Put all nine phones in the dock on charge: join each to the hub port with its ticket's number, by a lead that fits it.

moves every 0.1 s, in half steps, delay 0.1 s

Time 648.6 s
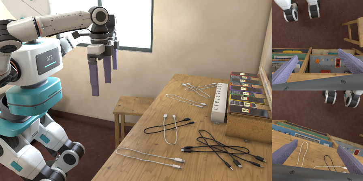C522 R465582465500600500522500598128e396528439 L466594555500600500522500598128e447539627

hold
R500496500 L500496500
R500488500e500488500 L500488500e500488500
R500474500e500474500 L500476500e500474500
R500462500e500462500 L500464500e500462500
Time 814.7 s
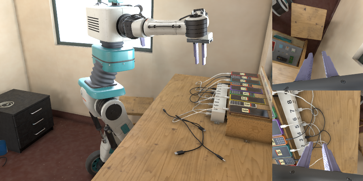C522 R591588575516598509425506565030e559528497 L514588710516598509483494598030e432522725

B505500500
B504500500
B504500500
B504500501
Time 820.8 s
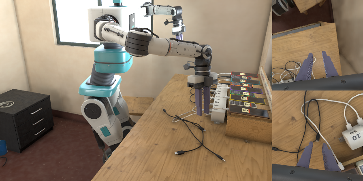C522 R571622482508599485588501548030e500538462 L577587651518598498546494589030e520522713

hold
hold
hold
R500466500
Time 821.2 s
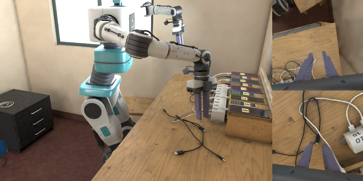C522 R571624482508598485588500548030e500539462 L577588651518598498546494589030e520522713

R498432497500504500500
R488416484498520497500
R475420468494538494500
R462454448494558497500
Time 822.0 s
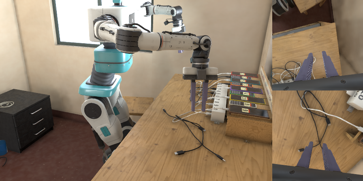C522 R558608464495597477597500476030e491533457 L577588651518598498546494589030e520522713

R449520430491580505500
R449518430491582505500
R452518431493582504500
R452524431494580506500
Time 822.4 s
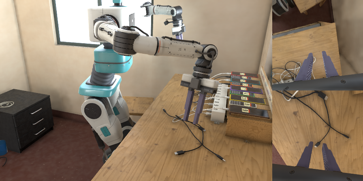C522 R548613449477595481565500424030e489535456 L577587651518598498546494589030e520522713

R452534435495574507500
R469548458496550505500
R487556482498522501500e512516505
R497536495500506500500e509506504
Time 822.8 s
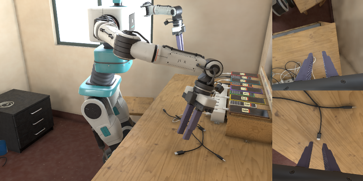C522 R540622439467594490531501405030e491539457 L577588651518598498546494589030e520522713

R501510497
hold
hold
R500532500500498500500
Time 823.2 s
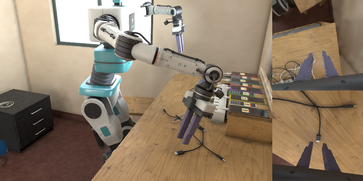C522 R540624439467594490531500405030e491539457 L577588651518598498546494589030e520522713

R500560500500496500500
R500562500
R499546498499498498500
R500524500
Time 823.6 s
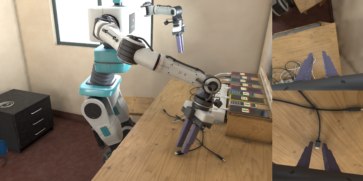C522 R540636439468594489533500405030e494544459 L577588651518598498546494589030e520522713

R500508500
R500500500
hold
hold
hold
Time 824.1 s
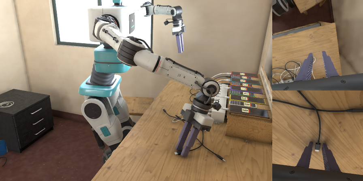C522 R540637439468594489533500406030e494544459 L577587651518598498546494589030e520522713

R500500500500500500470
hold
hold
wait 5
R500482500
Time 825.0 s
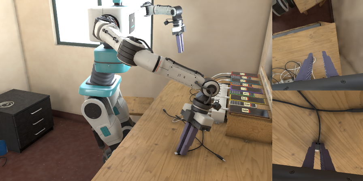C522 R540637439468594489533500406015e494544459 L577587651518598498546494589030e520522713

R503450501
R503416501
R505390502e487458489
R505378502499500498500e478454489
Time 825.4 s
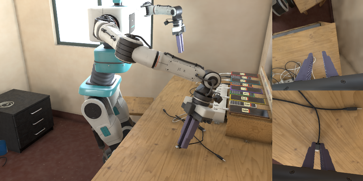C522 R541623439469594489533500406015e490538457 L577588651518598498546494589030e520522713

R504376503495500491500e467462486
R505376504493500483500e455464486
R507378508490496478500
R516392528488486479500
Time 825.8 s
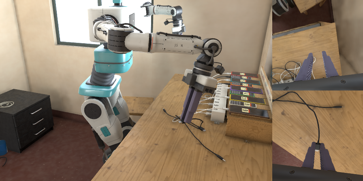C522 R542596440478596485533492406015e480530454 L577587651518598498546494589030e520522713

R527416560487468485500
R540446588486452492500
R547478604487444501500
R549496612487440505500e558486518
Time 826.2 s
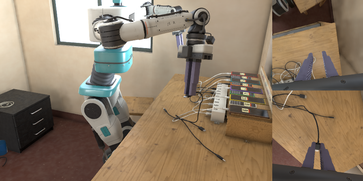C522 R549580454495596471556479420015e483527454 L577587651518598498546494589030e520522713

R549502615485438506500e567482525
R549502615487438505500e573482532
R549502615488440507500
R549500615488440507500
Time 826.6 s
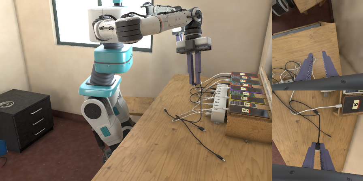C522 R559580479507591460587475457015e498524461 L577587651518598498546494589030e520522713

R550500614487438505500
R550500614487438505500
R549502615487438505500e568486560
R548502613487438505500e561480564
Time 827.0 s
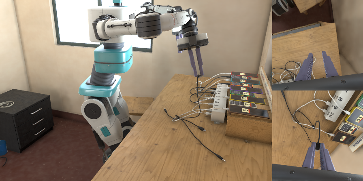C522 R570580505522588457597477503015e515522473 L577587651518598498546494589030e520522713

R548500613488438507500
R549498612488438507500
R550500614487438505500
R549500615486438503500e542490570
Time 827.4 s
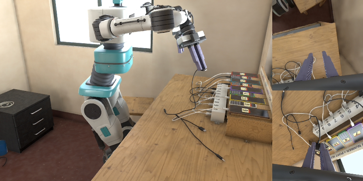C522 R581580530537585462586485550015e527519489 L577587651518598498546494589030e520522713

R549500615487438505500e536486572
R548506610488440507500
R550522605490442510500
R544552583497452515500
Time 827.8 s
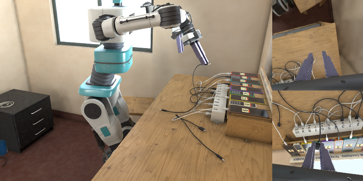C522 R591581555548583473555496584015e534519505 L577588651518598498546494589030e520522713

R534588548506470522500
R524614519509486525500e511558515
R517624502512494525500
R513622495511500519500
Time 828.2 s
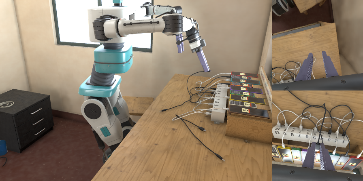C522 R598601564538591484537501593015e537531510 L577588651518598498546494589030e520522713

R515614494505502509500
R518594504
R521566518e503536537
R520550519e503526537
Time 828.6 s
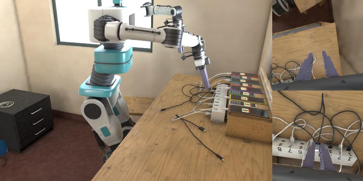C522 R602623565531594487537500593015e538543516 L577587651518598498546494589030e520522713

R515546510e500522525
R508536502
R504516500
hold
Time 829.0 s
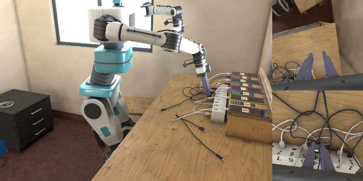C522 R605632567532594487537500593015e538547520 L577588651518598498546494589030e520522713

hold
hold
R489476504
R478450510
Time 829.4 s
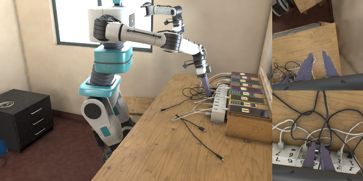C522 R604630567532594487537500593015e538546519 L577588651518598498546494589030e520522713

R482432513
R490432519
R504464536
R512506546
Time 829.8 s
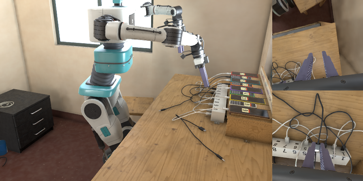C522 R602618572532594487537500593015e539540520 L577587651518598498546494589030e520522713

R518534520e501514534
R520544482
R510536460
R497526458
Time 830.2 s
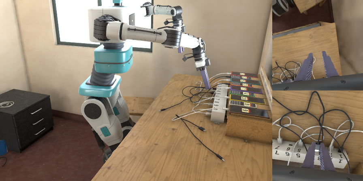C522 R605626571532594487538500593015e539544523 L577587651518598498546494589030e520522713

R495530471
R501536486
R503524494
R502508499
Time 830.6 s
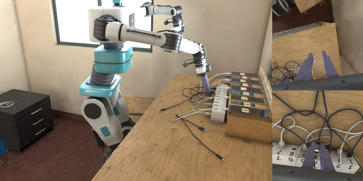C522 R604632567532594487537500593015e538547520 L577588651518598498546494589030e520522713

hold
R500500500
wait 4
R499500498
hold
R500500500
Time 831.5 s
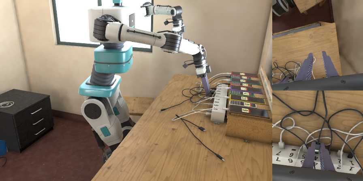C522 R604632567532594487537500593015e538547519 L577587651518598498546494589030e520522713

hold
R504500500
R511500496
R518502495
R518502495
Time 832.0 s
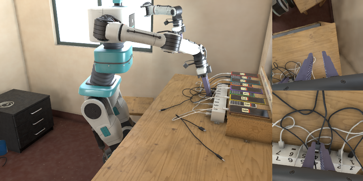C522 R606632566532594487537500593015e538548521 L577587651518598498546494589030e520522713

R518500495
R521500493501500497500
R525500491499500494500
R530500488
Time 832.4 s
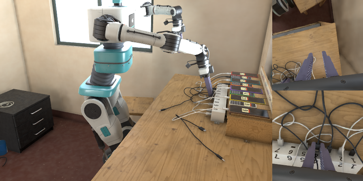C522 R608632566531594488538500593015e538548522 L576587651518598498546494589030e520522713

R530500488
hold
R517500493
R507500496500500496500
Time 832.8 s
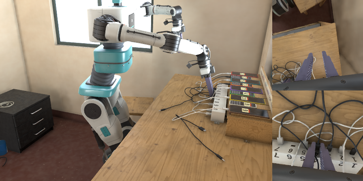C522 R609632565531594487538500593015e538548522 L576587651518598498546494589030e520522713

R502500499
hold
R502500499500500500500
Re501492502
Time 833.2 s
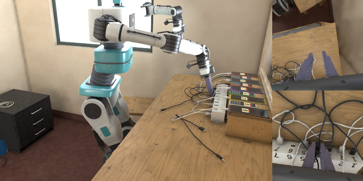C522 R609632565532594487537500593015e538548522 L577587651518598498546494589030e520522713

hold
hold
hold
R500500500499500498510
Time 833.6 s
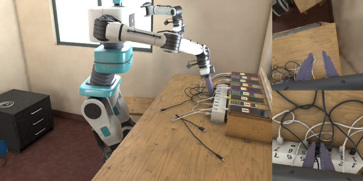C522 R609632565531594487537500593015e538547522 L577587651518598498546494589030e520522713

hold
R500500500500500500500
hold
R500500500
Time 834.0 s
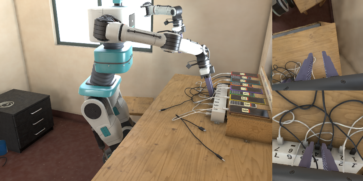C522 R609632565532594487537500593025e538547522 L577587651518598498546494589030e520522713

hold
R498482501
R495452503
R492418502500498500500
R486394503500494500500
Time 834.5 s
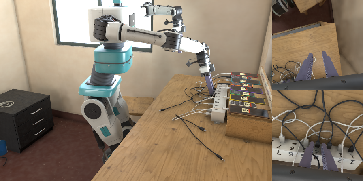C522 R608625565532594487537500593025e538542519 L577587651518598498546494589030e520522713

R476398495499478498500e496436447
R460424486498450497500
R452458479496430497500
R450486476497420499500
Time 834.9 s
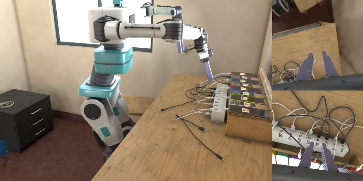C522 R602606564537593495512500599025e535532503 L577588651518598498546494589030e520523713

R449506474497418504500
R449512474497418504500e460504424
R450510476499418503500e459502431
R450510476500418504500
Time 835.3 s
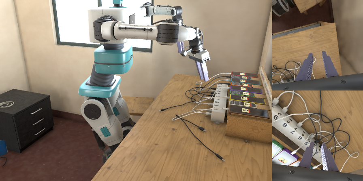C522 R591606558533593516452502588025e526533485 L577587651518598498546494589030e520522713

R450510476498420505500
R451508477499418503500
R450508476499418503500
R451508475501418502500
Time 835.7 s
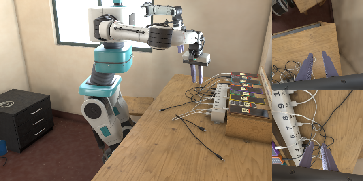C522 R580608553516594531410501545025e519536476 L577588651518598498546494589030e520522713

R451508475501418502500e490510490
R451508475500418500500e494502494
R450508476499418498500
R450508476500418500500
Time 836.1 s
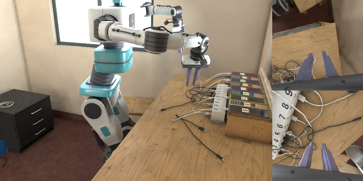C522 R569610547495594534401500485025e517538474 L577588651518598498546494589030e520522713

R450508476498418501500
R451508475498418501500
R451508475500418500500e511500512
R450508476500418500500e510494510
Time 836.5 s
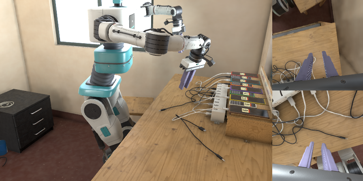C522 R558611542476594525428500430025e519539476 L577587651518598498546494589030e520522713

R450508476500418500500e506496506
R451508475500418500500e507502508
R451508475500418500500e506496506
R451508475500418500500
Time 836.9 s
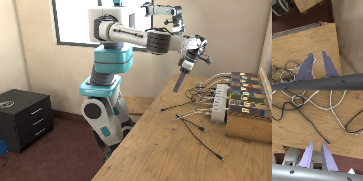C522 R547613536467594506482500402025e520539477 L577587651518598498546494589030e520522713

R451510475500420500500
R451516475500420500500
R459532480498436501500
R478550489500464500500
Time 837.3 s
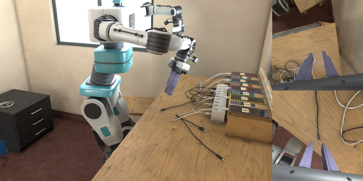C522 R537616531470594486541500409025e519540477 L577587651518598498546494589030e520522713

R491548496501484502500
R497524499
hold
hold
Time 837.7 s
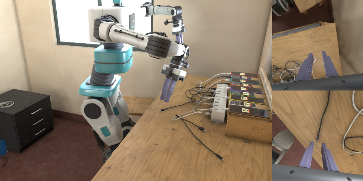C522 R535624530471594482552500414025e519543478 L577587651518598498546494589030e520522713

hold
R500532500500504500500e502508503
R500560500500506500500
R498560501
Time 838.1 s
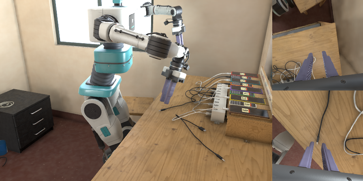C522 R534630530470594483550500413025e520545479 L577588651518598498546494589030e520522713

R498546501
R500524500
R500508500
hold
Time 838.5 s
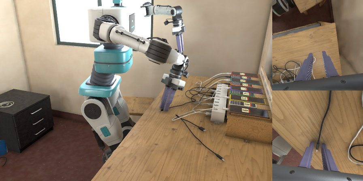C522 R534637530470594483549500413025e520549480 L577587651518598498546494589030e520522713

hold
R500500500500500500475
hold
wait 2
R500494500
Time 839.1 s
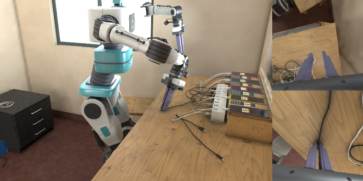C522 R534637530470594483549500413007e520549480 L577587651518598498546494589030e520522713

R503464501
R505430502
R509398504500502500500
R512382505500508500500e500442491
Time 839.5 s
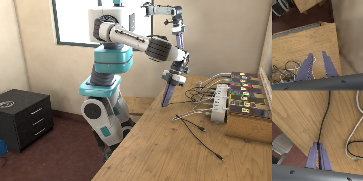C522 R535626530470594483549500413007e520542478 L577587651518598498546494589030e520522713

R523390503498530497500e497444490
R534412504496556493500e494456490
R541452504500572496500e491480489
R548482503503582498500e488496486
